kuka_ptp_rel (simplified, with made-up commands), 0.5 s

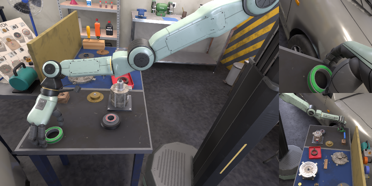R joints -18 51 31 37 -72 -79, 702 331 29, 0 0 -100, 3 100 0, 91, tips 20 1 149, 31 112 150, 8 111 150, -13 48 79. Torso joints 657. Base. Camera 291 645 582, 14 -78 -61, -96 -25 9

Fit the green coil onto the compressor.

PTP_REL {A1 0.00, A2 1.37, A3 -4.26, A4 0.59, A5 2.20, A6 -1.77}
GRIP(76.3)
SET_thumb({thumb_x 0.2, thumb_y 5.7, thumb_z 0.0})
SET_index({index_x 0.0, index_y -3.8, index_z 0.0})
SET_middle({middle_x -0.1, middle_y -7.3, middle_z 0.0})
